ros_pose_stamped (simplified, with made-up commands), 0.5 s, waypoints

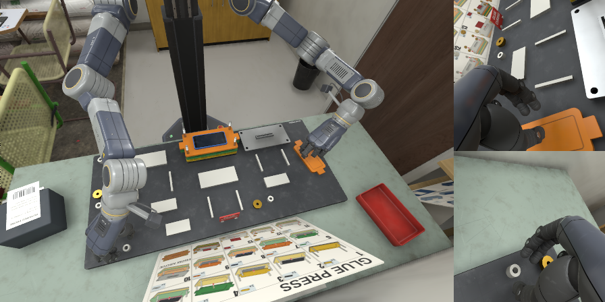R 727 -291 53, 0 0 -100, 64 -77 0, 31, tips 15 24 124, 23 70 125, 6 70 126, -10 41 66, -21 39 60. L 573 321 62, 0 -1 -100, -38 93 -1, 21, tips 15 -29 125, 24 -64 127, 6 -65 126, -10 -40 66, -21 -39 59. Base. Camera 870 -79 654, -51 18 -84, 25 97 5
right_pose: {position: {x: 0.7268, y: -0.2913, z: 0.0534}, orientation: {x: -0.940, y: -0.340, z: -0.001, w: 0.001}}
right_gripper: {position: 0.0305}
right_thumb: {thumb_x: 0.0151, thumb_y: 0.0242, thumb_z: 0.1241}
right_index: {index_x: 0.0233, index_y: 0.0695, index_z: 0.1251}
right_middle: {middle_x: 0.0064, middle_y: 0.0699, middle_z: 0.1258}
right_ring: {ring_x: -0.0099, ring_y: 0.0407, ring_z: 0.0662}
right_little: {little_x: -0.0212, little_y: 0.0391, little_z: 0.0598}
left_pose: {position: {x: 0.5728, y: 0.3208, z: 0.0615}, orientation: {x: -0.193, y: 0.981, z: -0.003, w: 0.002}}
left_gripper: {position: 0.0205}
left_thumb: {thumb_x: 0.0152, thumb_y: -0.0292, thumb_z: 0.1248}
left_index: {index_x: 0.0239, index_y: -0.0641, index_z: 0.1269}
left_middle: {middle_x: 0.0060, middle_y: -0.0654, middle_z: 0.1256}
left_ring: {ring_x: -0.0098, ring_y: -0.0403, ring_z: 0.0661}
left_little: {little_x: -0.0212, little_y: -0.0395, little_z: 0.0591}
base: {forward: 0.0000, left: 0.0000, turn_left: 0.000}

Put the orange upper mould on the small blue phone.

right_pose: {position: {x: 0.7270, y: -0.2913, z: 0.0534}, orientation: {x: -0.940, y: -0.340, z: -0.001, w: 0.001}}
right_thumb: {thumb_x: 0.0152, thumb_y: 0.0243, thumb_z: 0.1240}
right_index: {index_x: 0.0233, index_y: 0.0694, index_z: 0.1251}
right_middle: {middle_x: 0.0063, middle_y: 0.0698, middle_z: 0.1258}
right_little: {little_x: -0.0206, little_y: 0.0389, little_z: 0.0595}
left_pose: {position: {x: 0.5766, y: 0.3400, z: 0.0523}, orientation: {x: -0.092, y: 0.996, z: -0.005, w: 0.000}}
left_gripper: {position: 0.0699}
left_thumb: {thumb_x: 0.0152, thumb_y: -0.0044, thumb_z: 0.1248}
left_index: {index_x: 0.0240, index_y: -0.0896, index_z: 0.1259}
left_middle: {middle_x: 0.0060, middle_y: -0.0892, middle_z: 0.1257}
left_ring: {ring_x: -0.0099, ring_y: -0.0403, ring_z: 0.0662}
left_little: {little_x: -0.0209, little_y: -0.0395, little_z: 0.0591}
